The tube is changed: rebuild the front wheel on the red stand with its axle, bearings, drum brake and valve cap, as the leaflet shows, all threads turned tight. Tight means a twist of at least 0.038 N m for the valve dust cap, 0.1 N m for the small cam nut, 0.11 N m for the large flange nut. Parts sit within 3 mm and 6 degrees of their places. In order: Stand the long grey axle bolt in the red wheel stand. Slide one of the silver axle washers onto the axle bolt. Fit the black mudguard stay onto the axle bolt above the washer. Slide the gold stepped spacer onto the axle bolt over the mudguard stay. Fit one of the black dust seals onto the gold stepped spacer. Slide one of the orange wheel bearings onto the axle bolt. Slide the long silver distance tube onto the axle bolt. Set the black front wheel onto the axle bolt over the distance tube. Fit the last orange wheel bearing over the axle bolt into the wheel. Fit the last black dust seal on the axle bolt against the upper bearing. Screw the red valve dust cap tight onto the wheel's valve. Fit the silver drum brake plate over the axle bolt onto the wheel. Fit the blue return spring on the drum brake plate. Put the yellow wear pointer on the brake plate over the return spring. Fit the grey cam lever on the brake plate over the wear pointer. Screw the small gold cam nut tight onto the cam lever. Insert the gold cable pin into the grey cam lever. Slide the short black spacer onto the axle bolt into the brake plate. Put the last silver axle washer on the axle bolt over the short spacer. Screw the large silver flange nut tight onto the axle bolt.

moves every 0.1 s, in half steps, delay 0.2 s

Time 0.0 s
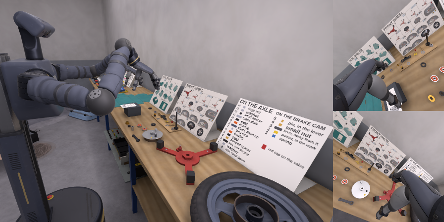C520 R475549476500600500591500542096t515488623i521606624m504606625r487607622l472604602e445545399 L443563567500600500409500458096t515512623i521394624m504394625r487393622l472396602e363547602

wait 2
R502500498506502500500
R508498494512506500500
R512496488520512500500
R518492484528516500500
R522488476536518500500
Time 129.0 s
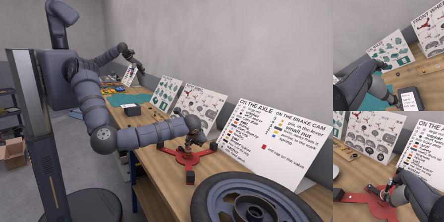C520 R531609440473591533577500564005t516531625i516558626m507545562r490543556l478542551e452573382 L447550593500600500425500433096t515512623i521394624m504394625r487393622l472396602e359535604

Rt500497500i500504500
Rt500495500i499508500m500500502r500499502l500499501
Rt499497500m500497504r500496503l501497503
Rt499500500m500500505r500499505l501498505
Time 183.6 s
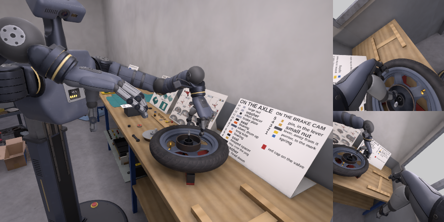C520 R474538346525597507593474528096t515489624i521603625m504605626r487605622l472603603e374525299 L526578424478596519445472579035t515487624i515418626m506457574r490460566l479461559e492554506

L420516596488496506500t500497500i500506500m500500499r500500499
L428526598490496506500t500499500i500502500m500499500r499500500
L434532602490496506500t500495500i500505500r500500499
L440538604488496506500t500499500i500499500m500500501r500500501e398462632
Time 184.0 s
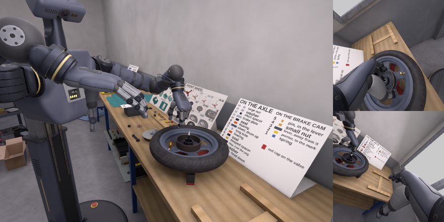C520 R474538346525597507593474527096t515489624i521603625m504605626r487605622l472603603e374525299 L508581444475596510444478579031t515486624i515422626m506457574r490460566l479461559e479558532

L444542604488496504500e390428626
L444544604490496504500e388390612
L444544602490496504500
L444542600488498504500
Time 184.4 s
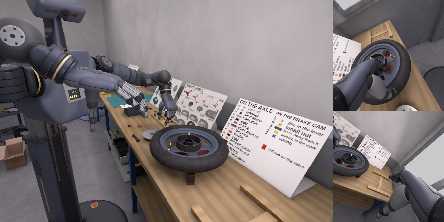C520 R474538346525597507593474528096t515489624i521603625m504605626r487605622l472603603e374525299 L493591469472596500441483579029t515484624i515422626m506457574r490460566l479461559e455543559

L446542600488498504500
L448542604488496502500e440374500
L450542606488494502500e434430504
L450542606488496502500
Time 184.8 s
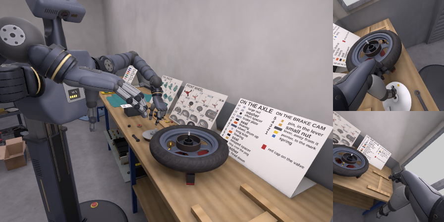C520 R474538346525597507593474527096t515489624i521603625m504605626r487605622l472603603e374525299 L482599488470595492441488580030t515484624i515422626m506457574r490460567l479461559e439508566

L446544606490498502500
L444546604490498504500
L442544602488498504500e428528514
L444542598490498502500e426544512
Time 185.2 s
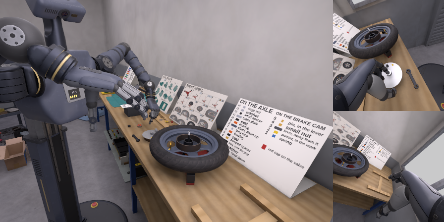C520 R474538346525597507593474528096t515489624i521603625m504605626r487605622l472603603e374525299 L470608511470594483438494578030t515484624i515422626m506457574r490460567l479461559e424506568

L450540588490500502500e436546508
L458534572492500504500e452542504
L470524552496500504500e472526502
L482514530498500502500
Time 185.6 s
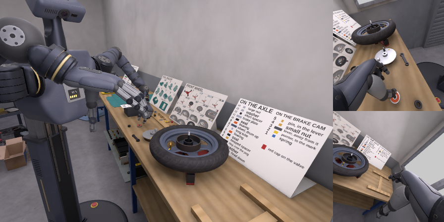C520 R474538346525597507593474527096t515489624i521603625m504605626r487605622l472603603e374526299 L459617531469591474437500577030t515484624i515422626m506457574r490460567l479461559e410515570

L492506512
hold
hold
L506514494
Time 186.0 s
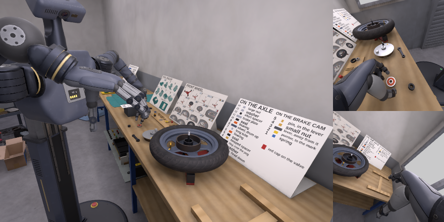C520 R474538346525597507593474527096t515489624i521603625m504605626r487605622l472603603e374526299 L456619536468591473436501577030t515484624i515422626m506457574r490460567l479461559e408517570

L510528490
L510532492
L504528498502500500500
L500516500
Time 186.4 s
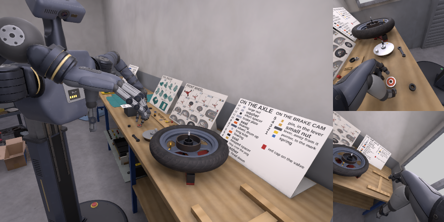C520 R474538346525597507593474527096t515489624i521603625m504605626r487605622l472603603e374526299 L457623535467591473436500577030t515484624i515422626m506457574r490460567l479461559e412520570

hold
hold
Lt500496500i500504500
Lt500495500i500505500
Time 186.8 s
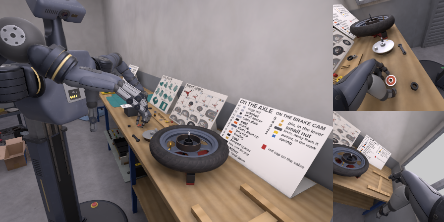C520 R474538346525597507593474527096t515489624i521603625m504605626r487605622l472603603e374526299 L457626535467591474436500577030t515484624i515422626m506457574r490460567l479461559e413521570

Li500505500
Lt500496500i500505500
Lt500496500i500505500
Lt500496500i500505500
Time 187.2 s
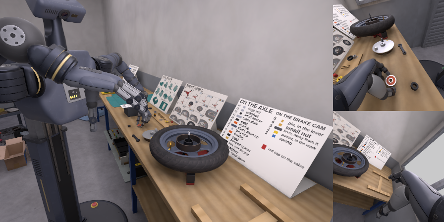C520 R474538346525597507593474527096t515489624i521603625m504605626r487605622l472603603e374526299 L457626535467591474436500577023t515479624i515427626m506457574r490460567l479461559e413521570

Lt500496500i500506500
Lt500498499i500503499
Lt500493498i500508498m500500498r500500498l500500499
L500500500t501487497i501513496m500500497r500500497l500500497
Lt501485497i501514497m500500497r500500497
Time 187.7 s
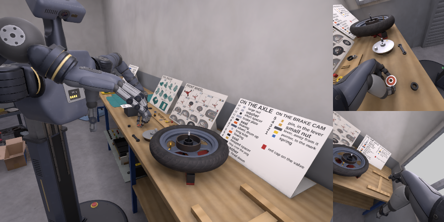C520 R474538346525597507593474527096t515489624i521603625m504605626r487605622l472603603e374526299 L457626535467591474436500577018t515477624i515431625m506457574r490460566l479461559e413521570

Li502514497m500500497r500500497l501500497
Lm500500497r500500497
Li502514496m500500497r500500497l501499498
Lm500500497r500500497l500500498
